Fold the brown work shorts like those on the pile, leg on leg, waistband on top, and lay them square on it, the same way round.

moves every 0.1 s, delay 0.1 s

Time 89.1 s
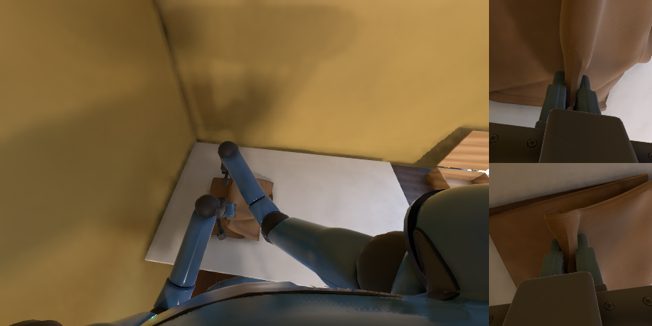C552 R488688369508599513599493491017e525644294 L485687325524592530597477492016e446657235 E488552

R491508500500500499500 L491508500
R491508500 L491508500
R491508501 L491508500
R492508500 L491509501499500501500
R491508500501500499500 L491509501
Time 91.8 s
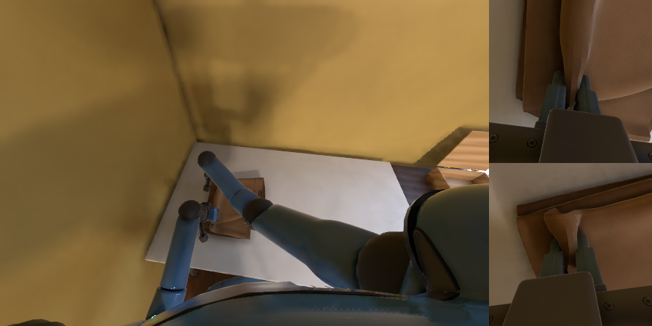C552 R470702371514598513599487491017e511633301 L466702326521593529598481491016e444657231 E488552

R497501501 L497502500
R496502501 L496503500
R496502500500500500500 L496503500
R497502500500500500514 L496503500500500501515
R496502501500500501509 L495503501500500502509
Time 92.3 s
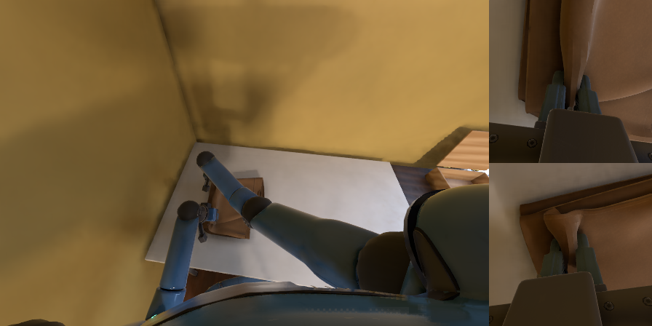C552 R469703371515598513599486491017e510632302 L465702326521593529598481491017e444657230 E488552

R494502501500500502518 L494502501500500503518
R493502501 L494501501500500503500
R495501501500500502516 L495500501500500503512
R496500500 L495500501501500503500
R496500500500500502509 L496500500501500503509
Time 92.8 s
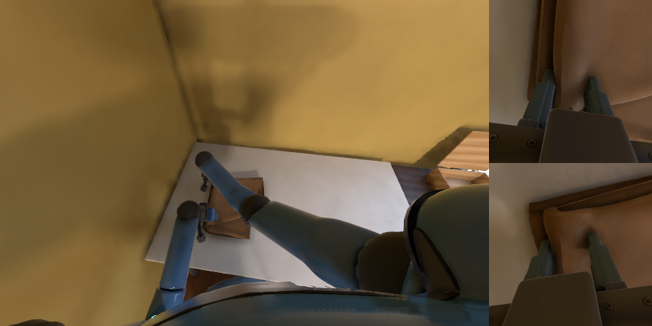C552 R466703371513598513599488491043e509631303 L463703326517594529598485491043e445657230 E488552

R495500500500500502500 L496500500
R496501500500500502508 L496500500500500502508
R495500500 L495500501500500503500
R495500501500500502509 L495500501500500503509
R495500501 L495500500500500503500
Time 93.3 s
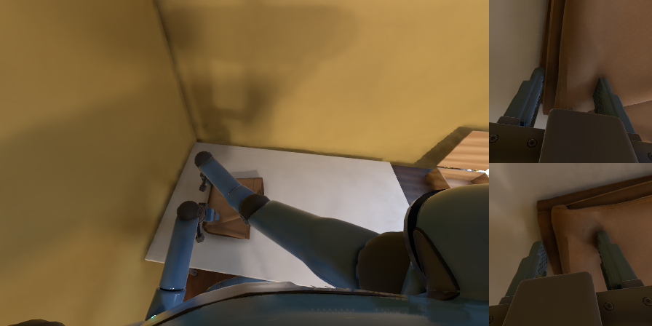C552 R464704371510599513599491491061e508630303 L460703327513595530599490491061e445657230 E488552

R496500501501500502509 L495500500500500503509
R495499500 L495499500500500503500
R496500500500500501500 L496499500501500502500
R497500501500500501500
R498499500 L498500500500500501500
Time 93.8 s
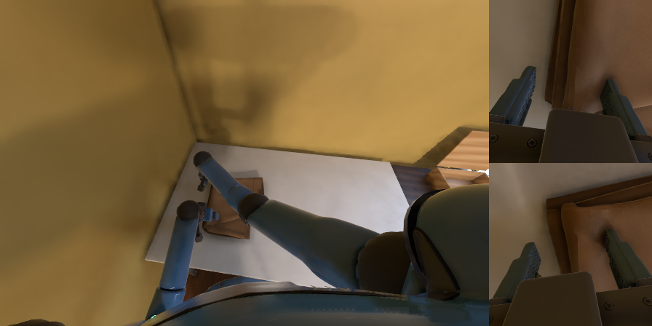C552 R461704372507599513599494491079e507629304 L458703327508595530599494491079e444657230 E488552

R499496499 L499497500
R500494499 L500493500500500500500
R500490499500500499500 L500489499501500499500
R500486498501500499500 L500486498
R500483497501500499500 L500483497501500498500
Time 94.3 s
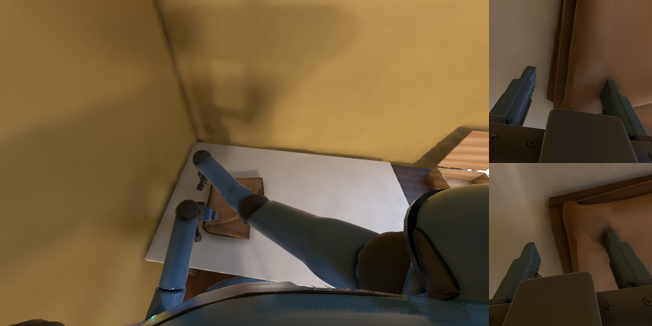C552 R461701371507599514599494491079e508630303 L457700327508595531599494491079e444657230 E488552

R500482497501500498500 L500481497
R499481498501500498500 L500481497500500498500
R499481497501500498500 L500482498501500498500
R500483498 L499483498
R500485498500500499500 L499485498500499499500
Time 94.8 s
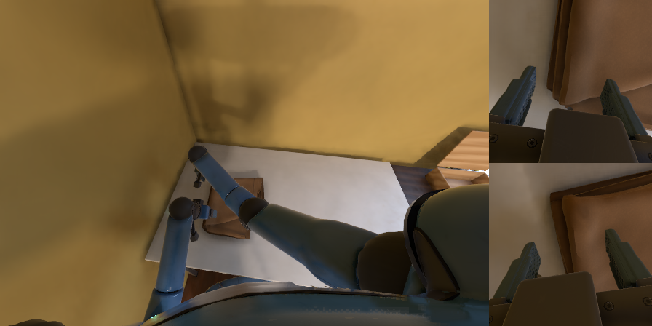C552 R460690370510598516599492491079e508632300 L457689325511594533599491491079e445657230 E488552

R500488498500500499500 L500488498
R500491499 L500491499501500499500
R500496499500500499500
hold
hold
